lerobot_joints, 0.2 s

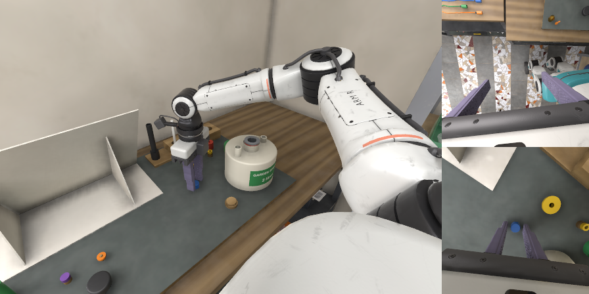R joints 108 59 -124 88 100 -72 9, 488 -397 35, 0 0 -100, 26 -96 0, 38. L joints 20 121 26 117 -39 112 -141, 230 340 371, 0 0 -100, 0 -100 0, 128. Torso joints 377. Base. Head -51 35. Camera 125 -69 503, 51 -64 -57, -78 -62 0
{"right_j1.pos": 107.8, "right_j2.pos": 58.9, "right_j3.pos": -124.2, "right_j4.pos": 87.9, "right_j5.pos": 100.3, "right_j6.pos": -71.8, "right_j7.pos": 9.3, "right_grip.pos": 29, "left_j1.pos": 19.8, "left_j2.pos": 120.8, "left_j3.pos": 25.9, "left_j4.pos": 116.7, "left_j5.pos": -38.5, "left_j6.pos": 111.7, "left_j7.pos": -140.7, "left_grip.pos": 100, "t1.pos": 377.1, "forward.pos": 0.0, "left.pos": 0.0, "turn_left.pos": 0.0, "pan.pos": -51.5, "tilt.pos": 35.0}

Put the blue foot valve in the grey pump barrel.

{"right_j1.pos": 107.8, "right_j2.pos": 58.8, "right_j3.pos": -124.2, "right_j4.pos": 87.9, "right_j5.pos": 100.3, "right_j6.pos": -71.8, "right_j7.pos": 9.3, "right_grip.pos": 0, "left_j1.pos": 19.8, "left_j2.pos": 120.8, "left_j3.pos": 25.9, "left_j4.pos": 116.7, "left_j5.pos": -38.6, "left_j6.pos": 111.7, "left_j7.pos": -140.7, "left_grip.pos": 100, "t1.pos": 377.1, "forward.pos": 0.0, "left.pos": 0.0, "turn_left.pos": 0.0, "pan.pos": -51.5, "tilt.pos": 35.0}
